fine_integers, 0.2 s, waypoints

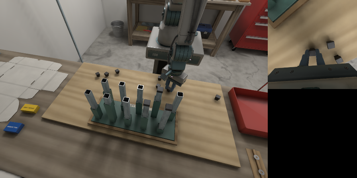R 413 47 41, -1 0 -100, -48 -88 0, 20. Base. Camera 873 -30 559, -61 -16 -77, -24 97 -1
41312,4676,4106,-30423,7739,94,1983,0,0,0

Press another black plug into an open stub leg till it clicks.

41779,4334,4795,-30458,7609,91,0,-1,-1,3
